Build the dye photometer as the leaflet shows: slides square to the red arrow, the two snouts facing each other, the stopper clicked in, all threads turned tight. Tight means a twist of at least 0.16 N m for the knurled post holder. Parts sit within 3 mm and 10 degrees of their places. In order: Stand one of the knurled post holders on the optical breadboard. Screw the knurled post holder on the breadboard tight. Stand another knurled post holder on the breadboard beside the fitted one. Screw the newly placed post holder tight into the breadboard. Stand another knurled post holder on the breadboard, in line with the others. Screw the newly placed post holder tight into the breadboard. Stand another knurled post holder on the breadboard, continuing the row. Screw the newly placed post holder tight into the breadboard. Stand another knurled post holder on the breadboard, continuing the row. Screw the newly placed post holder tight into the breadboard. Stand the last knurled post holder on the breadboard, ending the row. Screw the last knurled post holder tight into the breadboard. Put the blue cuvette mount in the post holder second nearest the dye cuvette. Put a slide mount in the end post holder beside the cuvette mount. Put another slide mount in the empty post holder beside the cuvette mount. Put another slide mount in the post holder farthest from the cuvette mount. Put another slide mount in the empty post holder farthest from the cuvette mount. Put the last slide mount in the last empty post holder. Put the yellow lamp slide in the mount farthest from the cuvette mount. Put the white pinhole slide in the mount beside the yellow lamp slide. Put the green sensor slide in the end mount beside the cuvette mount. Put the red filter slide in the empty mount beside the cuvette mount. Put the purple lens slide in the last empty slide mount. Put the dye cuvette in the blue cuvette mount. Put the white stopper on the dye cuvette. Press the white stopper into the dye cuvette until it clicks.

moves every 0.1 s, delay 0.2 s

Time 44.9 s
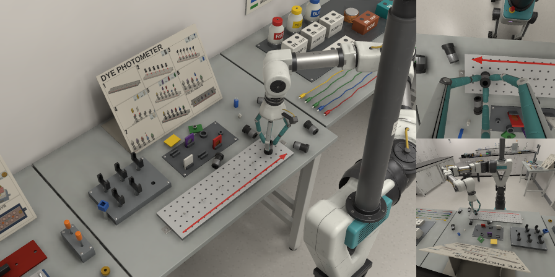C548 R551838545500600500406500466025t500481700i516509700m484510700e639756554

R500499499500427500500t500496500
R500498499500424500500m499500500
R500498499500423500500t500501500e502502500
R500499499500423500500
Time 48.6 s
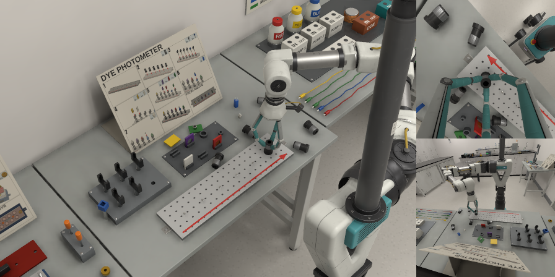C548 R551838545500600499445499416018t500485698i514505699m488509699e639757554

R499498498501502500500
R499498498501513500500
R499498498501527500500t500522492i464491485m527476485e501497499
R499498498500537500500
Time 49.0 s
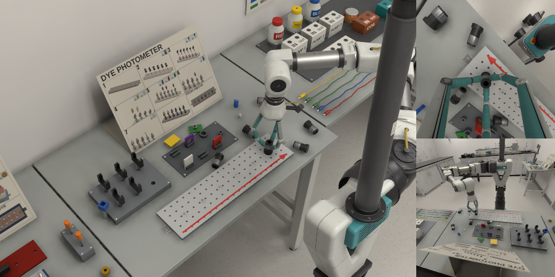C548 R551838545500600500444500417018t500485698i514506699m488509699e639757554

R499498498500540500500
R499498499500531500500i463494485m526474485
hold
Ri461498485m523471485
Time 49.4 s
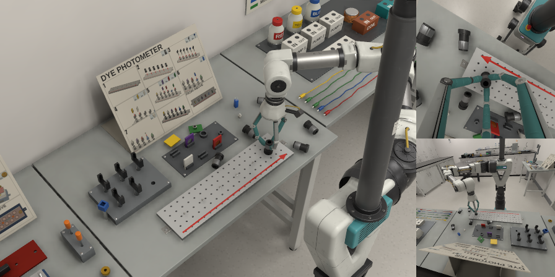C548 R551838545500600500418500442018t500485698i515503699m489511699e639757554

hold
Ri460499485m522470485
hold
R499498499500503500500i460500484m522469484
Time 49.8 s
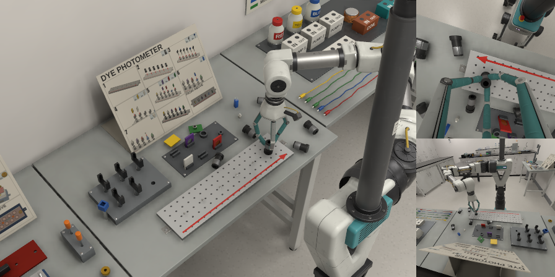C548 R551838545500600500413500451018t500485698i515503699m489511699e639757554

R499498499500512500500
R499498499501520500500t501522492i460502484m521468484
R499498499501519500500
Rt501521492m521467484
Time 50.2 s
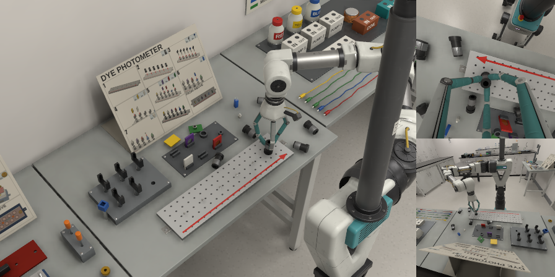C548 R551838545500600499410500456018t500485698i515504699m489511699e639757554

R499498499500506500500
Rt501522492i460502485m520465484
hold
hold
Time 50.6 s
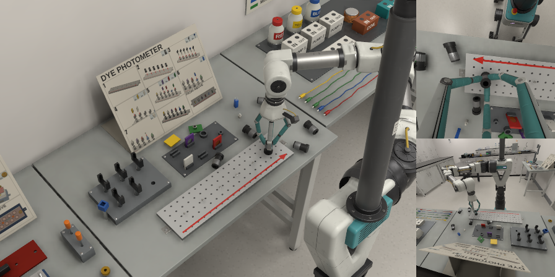C548 R551838545500600500405500468018t500485698i515503699m489511699e639757554

Rt501511496i481497493m513485493
R499497499t500500499i500500501m501500500
Rt500499500i501501500m499500500
Rt500499500i500502500m498500500
Rt500499500i500503499m497500500
Rt500498500i501503500m497501500
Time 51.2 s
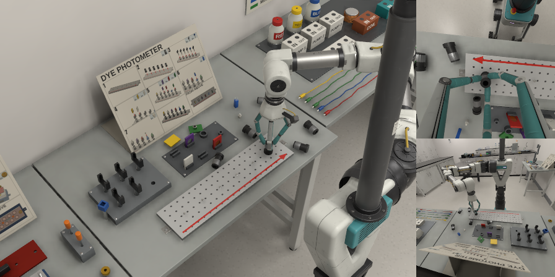C548 R551838545500600500405500469022t500483699i518503699m488512699e639757554

Rt500491500i507508500m491503500
Rt500490501i507509500m491502500
Rt500494501i504506500m493501500
Ri501503500
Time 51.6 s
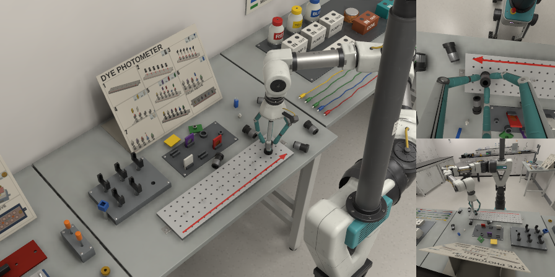C548 R551838545500600500405500469038t500474699i523511699m480514699e639757554

hold
Rm499499500
R500490499500498500500
R501476500500495500500
R505469502500483500500
R511475504500466500500e515491496
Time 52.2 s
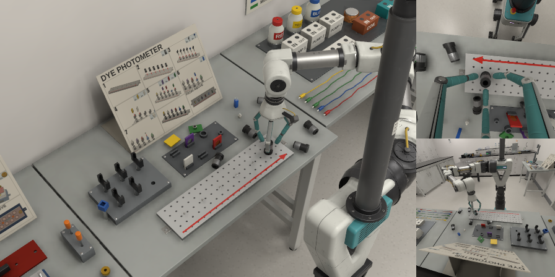C548 R551837545500600500405500468042t500473700i524513699m476513699e639756554

R516486506500450500500
R518495508500440500500
R519499508500436500500
R519501508500435500500
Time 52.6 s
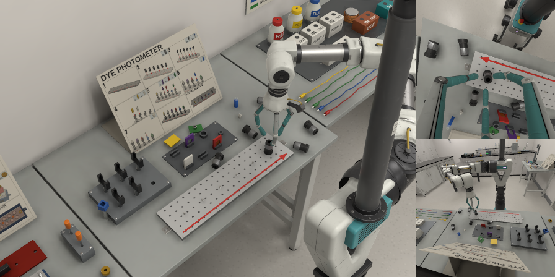C548 R555830547500600500423500437042t500473700i524513699m476513699e644754553

R520502509500435500500
R520502509500435500500
R520502509500435500500e521504493
R520502509500434500500e520504493
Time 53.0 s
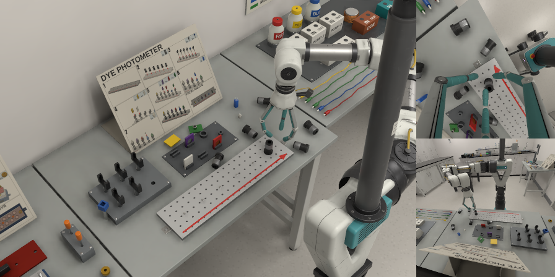C548 R561830550500600499482499402042t500473700i524513699m476513699e650757551

R519502509500434500500e519502493
R519502509500434501500e519505492
R519502509500435501500e521503491
R520502508500435500500
